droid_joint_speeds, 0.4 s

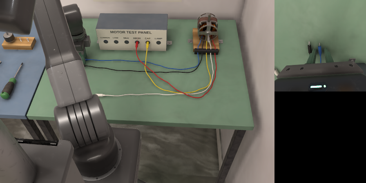R joints -26 57 86 0 38 -69, 549 170 815, 0 0 -100, 99 10 0, 28. Torso joints 497. Camera -326 -226 1699, 62 12 -77, 12 -99 -6

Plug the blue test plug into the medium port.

[0.00, 0.00, 0.01, 0.01, -0.03, -0.01, 1.00, 0.000]
